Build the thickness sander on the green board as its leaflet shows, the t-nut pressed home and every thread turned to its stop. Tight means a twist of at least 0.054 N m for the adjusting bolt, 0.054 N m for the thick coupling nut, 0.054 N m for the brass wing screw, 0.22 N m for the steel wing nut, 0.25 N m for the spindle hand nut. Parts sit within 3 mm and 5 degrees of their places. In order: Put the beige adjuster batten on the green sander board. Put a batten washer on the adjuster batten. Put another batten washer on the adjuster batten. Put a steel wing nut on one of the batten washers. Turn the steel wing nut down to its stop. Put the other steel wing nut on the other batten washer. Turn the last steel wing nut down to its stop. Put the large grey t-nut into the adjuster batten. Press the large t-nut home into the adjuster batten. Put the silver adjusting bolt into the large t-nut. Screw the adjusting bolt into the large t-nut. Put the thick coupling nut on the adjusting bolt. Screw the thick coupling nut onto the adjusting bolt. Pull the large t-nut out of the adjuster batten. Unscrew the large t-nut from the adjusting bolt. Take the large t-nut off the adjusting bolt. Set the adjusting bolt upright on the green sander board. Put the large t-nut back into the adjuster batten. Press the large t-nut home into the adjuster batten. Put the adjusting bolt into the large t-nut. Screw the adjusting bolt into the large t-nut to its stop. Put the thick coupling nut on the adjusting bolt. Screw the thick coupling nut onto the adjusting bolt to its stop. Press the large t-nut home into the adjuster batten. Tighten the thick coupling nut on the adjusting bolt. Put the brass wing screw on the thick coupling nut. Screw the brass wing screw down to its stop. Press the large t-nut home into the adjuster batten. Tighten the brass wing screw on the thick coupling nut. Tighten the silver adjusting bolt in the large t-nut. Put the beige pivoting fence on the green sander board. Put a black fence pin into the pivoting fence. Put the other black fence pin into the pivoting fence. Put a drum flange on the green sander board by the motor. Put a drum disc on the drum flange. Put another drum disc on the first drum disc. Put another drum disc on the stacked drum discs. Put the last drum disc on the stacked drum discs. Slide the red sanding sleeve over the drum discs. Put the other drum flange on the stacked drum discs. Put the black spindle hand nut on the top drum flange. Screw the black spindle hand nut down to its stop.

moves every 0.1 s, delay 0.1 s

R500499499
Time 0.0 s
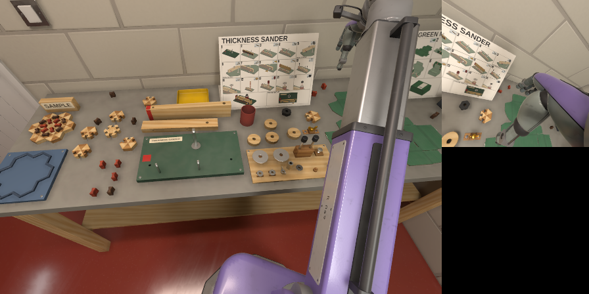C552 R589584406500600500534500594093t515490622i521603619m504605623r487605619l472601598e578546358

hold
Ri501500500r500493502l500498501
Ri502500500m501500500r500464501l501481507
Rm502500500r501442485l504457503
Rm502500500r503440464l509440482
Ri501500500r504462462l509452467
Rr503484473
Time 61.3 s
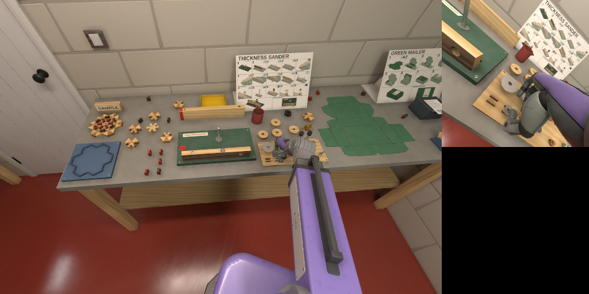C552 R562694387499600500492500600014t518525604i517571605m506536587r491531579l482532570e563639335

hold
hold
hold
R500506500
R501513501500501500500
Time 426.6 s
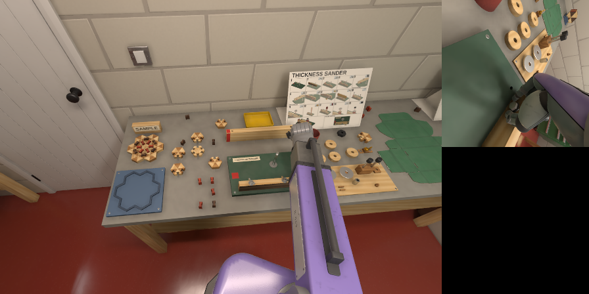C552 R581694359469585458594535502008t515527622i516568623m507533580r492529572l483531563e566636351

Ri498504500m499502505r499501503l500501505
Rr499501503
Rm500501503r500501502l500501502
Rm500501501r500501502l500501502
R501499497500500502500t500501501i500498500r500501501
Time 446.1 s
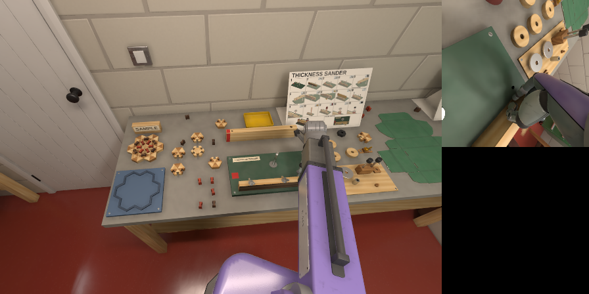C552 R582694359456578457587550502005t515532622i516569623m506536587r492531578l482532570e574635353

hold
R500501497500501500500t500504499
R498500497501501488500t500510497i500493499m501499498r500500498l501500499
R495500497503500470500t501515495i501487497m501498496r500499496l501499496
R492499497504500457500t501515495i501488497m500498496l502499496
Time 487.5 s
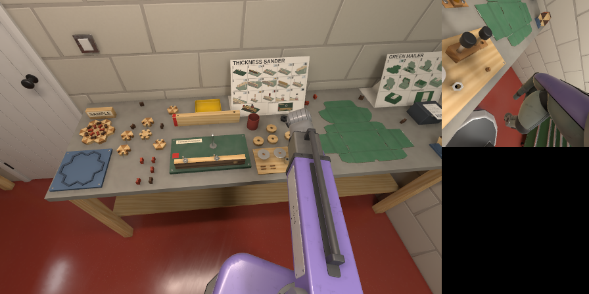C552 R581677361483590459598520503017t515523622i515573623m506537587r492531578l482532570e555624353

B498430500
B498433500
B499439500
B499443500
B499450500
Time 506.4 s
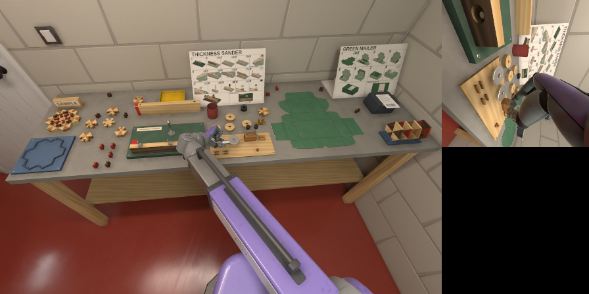C552 R496680397576565506491501600000t515535621i517561622m507532570r492528565l483531556e477641345

R501498500
R501499499
hold
R501501499t503517493
R501507499e499509501
R501516500e499517501
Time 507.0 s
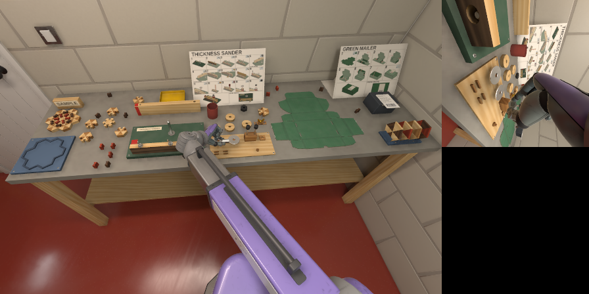C552 R496680397576564506491501600000t515535621i517561622m507532570r492528565l483531556e477640345

R500523500e499524501
R501523500e499524501
R501521499e499523500
R501514499e500516500
hold
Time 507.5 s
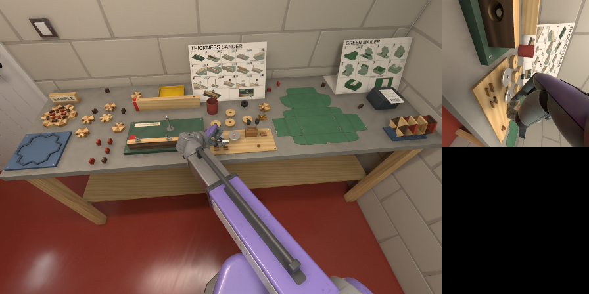C552 R496680397576564506491501600000t516535622i517561622m507532570r492528565l483531556e477640345

hold
hold
hold
hold
R495499497496487495500
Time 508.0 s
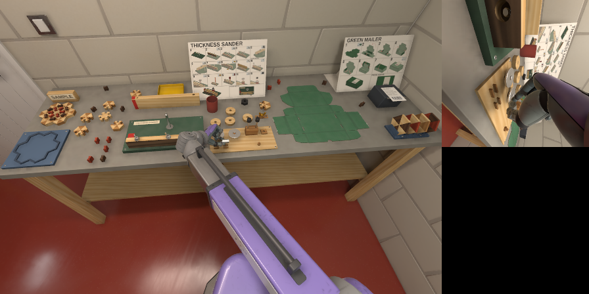C552 R496680397576564506491501600000t516535622i517561622m507532570r492528565l483531556e476639345

R489498494491474490500
R478497490488463486500
R470495489487459485500
R462494487487457484500
R458492486486457484500
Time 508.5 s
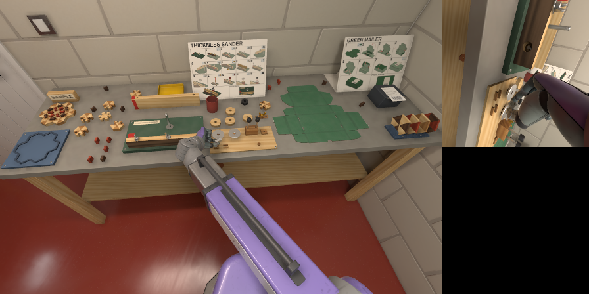C552 R486678394577552536446524581000t516535622i517561622m507532570r492528565l483531556e478638336

R455492486486457484500
R454492487486456484500
R455494488486456484500
R458495491487459485500
R468502496489469489500
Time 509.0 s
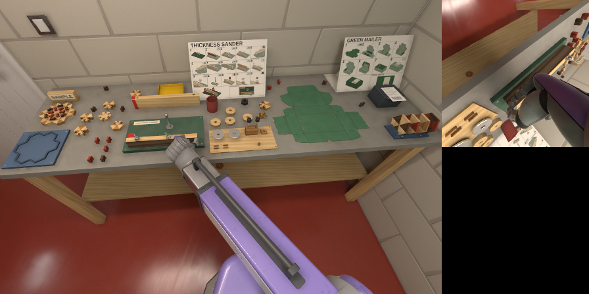C552 R463675389549546574420557518000t516535622i517561622m507532570r492528565l483531556e475631330

R478507501493480494500
R490507502497491498500
R497502501
R500499500
R501499500499500500500
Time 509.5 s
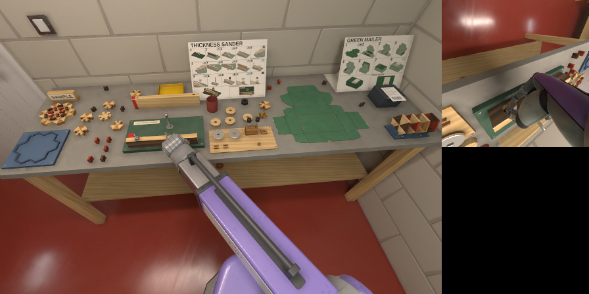C552 R454677390535549580424564494000t516535622i517561622m507532570r492528565l483531556e472630333

hold
Rt504517493
hold
hold
R503504501501500500500
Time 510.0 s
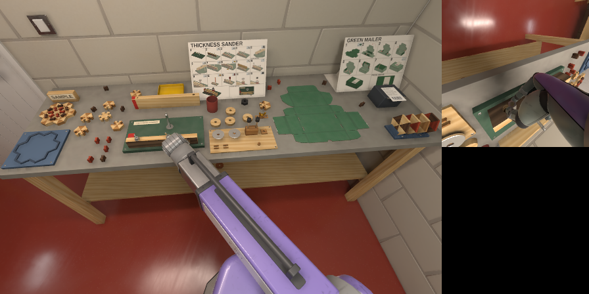C552 R454677390535550580424564493000t518535622i517561622m507532570r492528565l483531556e472629334

R505509502502500500500
R506512503503499501500t501517493
R506511503
R504507503
R501503503
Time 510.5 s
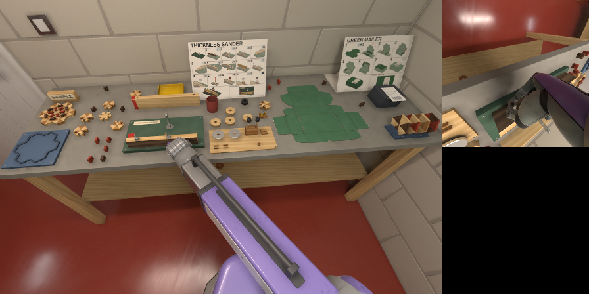C552 R457682391534547581423564494000t518535622i517561622m507532570r492528565l483531556e474634334

R500501502
R500500502
R500499502
R500499503t500517493
R500499503
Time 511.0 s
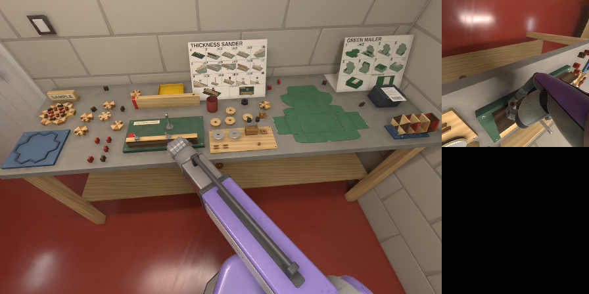C552 R456683393534548581423564494000t518535622i517561622m507532570r492528565l483531556e474635335

R500499504
hold
R501500503
hold
hold
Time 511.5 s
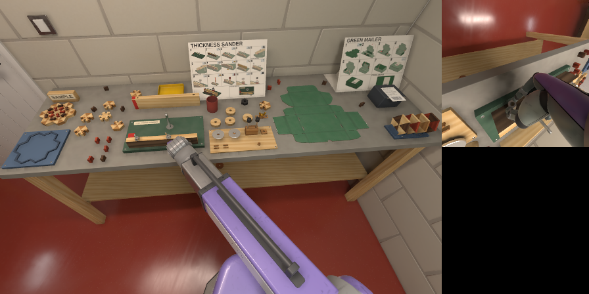C552 R456682393534548581423564494000t518534622i517561622m507532570r492528565l483531556e473635336

R502500501
R502500499
R502499497
R501498496
R501498496
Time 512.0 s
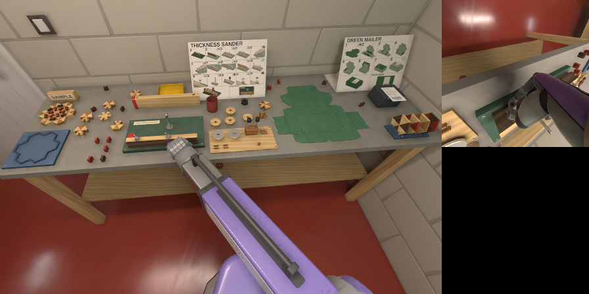C552 R456682392534548581423564494000t517534622i517561622m507532570r492528565l483531556e474635335

hold
hold
hold
R501499500503499500500
R501500500506498500500
hold
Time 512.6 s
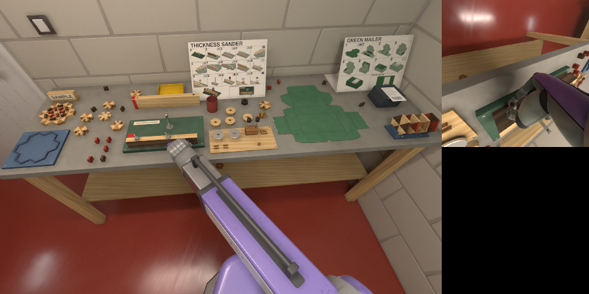C552 R456682392533545583423564495000t517534622i517561622m507532570r492528565l483531556e474635334

R500500500
R500499501
hold
R501499500
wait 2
R501499501
R501499502
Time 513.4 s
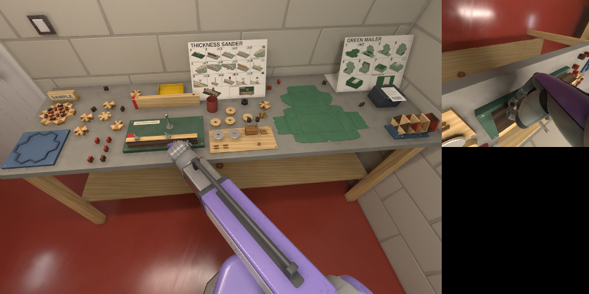C552 R456683392532543584423564496000t517534622i517561622m507532570r492528565l483531556e474636333

R500499502t500517493
R500499502
hold
hold
hold
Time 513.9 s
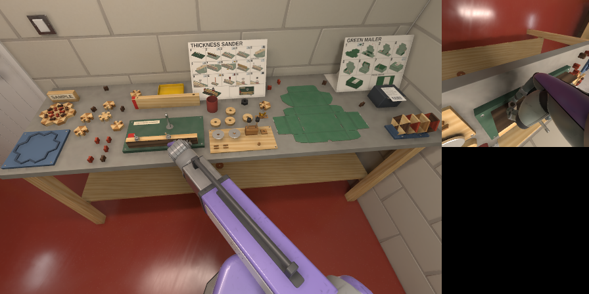C552 R456683393532543584423564496000t515534622i517561622m507532570r492528565l483531556e474636334

R501499501
hold
R500499502
R500499502t503518493
hold
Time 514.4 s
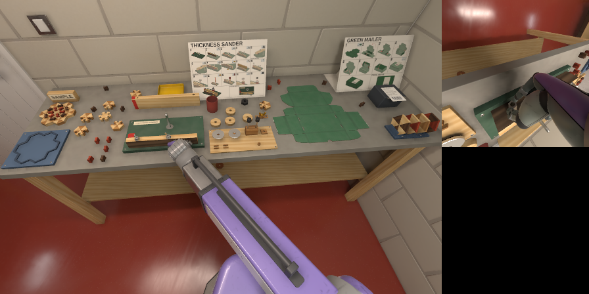C552 R456683394532543584423564496000t515534622i517561622m507532570r492528565l483531556e474636334

hold
hold
hold
R501500501t501514496i501488497
Rt500505499i500496499r500500499
R500499502t500499500i500501500r500500499l500500499
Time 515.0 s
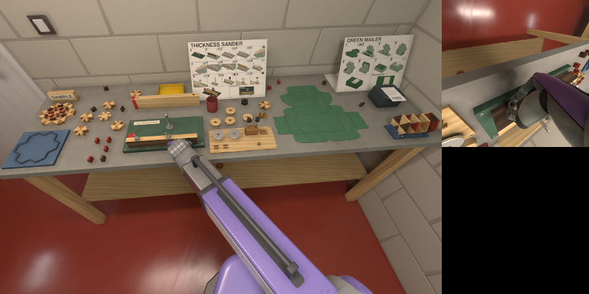C552 R456683394532543584424564496000t516534622i517560622m507532570r492528565l483531556e474636335

R500499503r499500500l500500499
R501499503500500501500t500501499r499500500l500500501
R501499502500500504500r501500500l500500501
R502499500499500512500r501500500
R503498499498499521500i500499500
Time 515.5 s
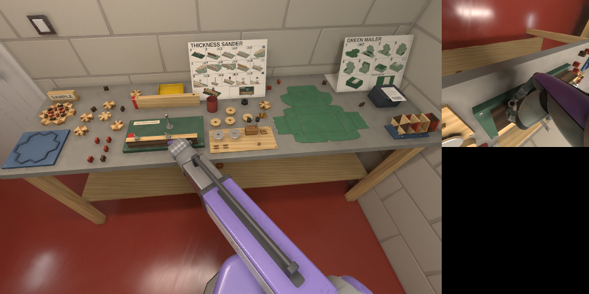C552 R456683395531544584422563496000t516532622i517562622m507532570r492528565l483531556e474636336

R504498499497499528500t499504499i499496499m499504516r499503512l499501514
R503498499498500528500t500507498i500493498m500503513r499502509l500501511
R502498500499500519500m500502506r499501503l500501506
Ri501495499m500499497r500499496l501500498
Rt502507498m500499496l501500497
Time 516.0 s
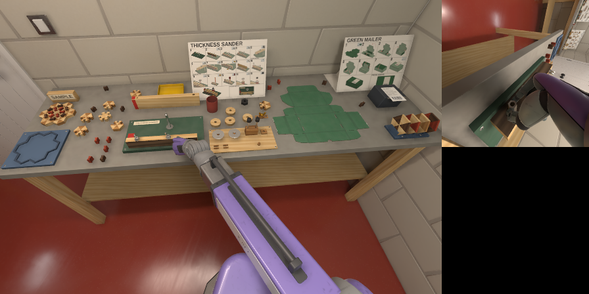C552 R456683395512555583404529495001t514532622i516560622m507535582r492530574l482531566e488639336

R501499499m500499496r500499496l501500498
Rt501507498l501500498
R501499498
R501499497
R501499496r500500498
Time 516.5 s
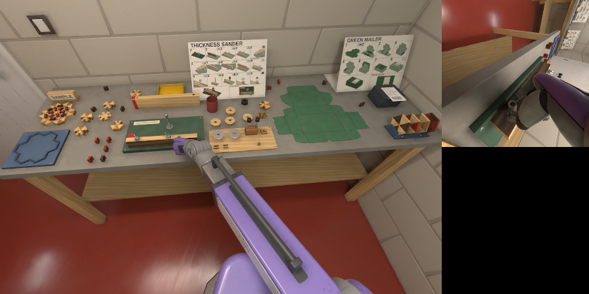C552 R456682395511555583404528494000t515532622i516561622m507533576r492529569l483531561e489639336

hold
hold
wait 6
R500499500
R500499501
R500499503
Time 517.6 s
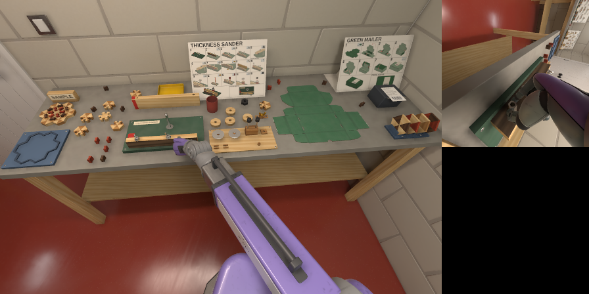C552 R456683395511555583404528494000t514532622i516560622m507533576r492529569l483531561e489639335

R500500503
R500500503
R500500502500500503500
R501499501499500512500
R502499501498500522500
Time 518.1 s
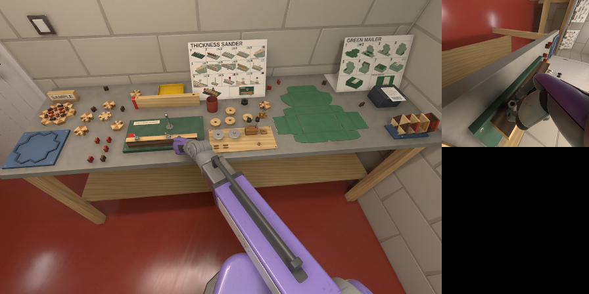C552 R456683396509556583403525494000t515532622i516560622m507533576r492529569l483531561e489639336

R503499501498500528500
R503499500498500528500
R503499501499500519500
hold
hold
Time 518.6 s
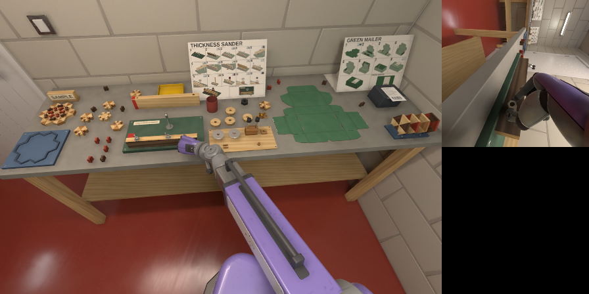C552 R456682395488558581401487494000t515531622i516559622m507533576r492529569l483531561e499647336

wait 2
R500499498
R501499497
R501500497
hold
R500499498
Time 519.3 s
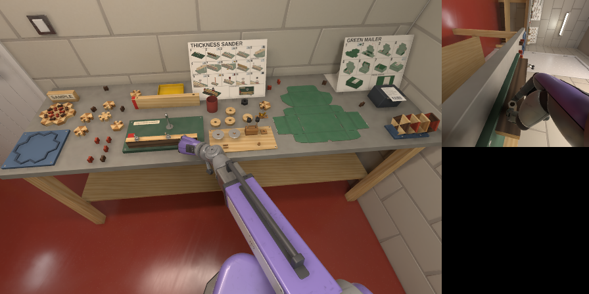C552 R456682395488557581401487494000t515532622i516560622m507533576r492529569l483531561e500647336

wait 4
Rt501503499i500498499
R500499499t500501500i500501500r500500499
Rt500499500r500500499
Rr499500500
Rt500499500i500501501r499500500
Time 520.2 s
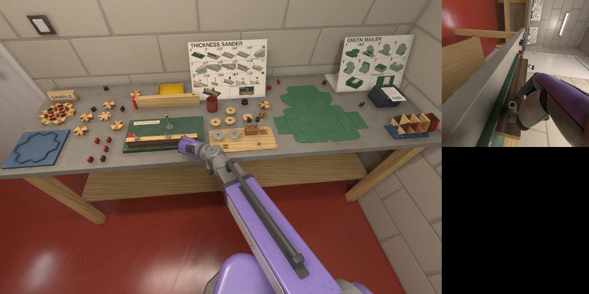C552 R456682395488557581401487494002t514530622i516561622m507533576r492529569l483531561e500647336

R501499500i500502501r500500499
Rt500496500i499505501m500500501r501500500l500500501
Rt501494500i499507501m500501505r500501503l500500504
Rt501496500m500502508r499501506l500501506
Rt501499500m500502508r499502506l500501506
Rt501502500i500501500r500501503l500501506
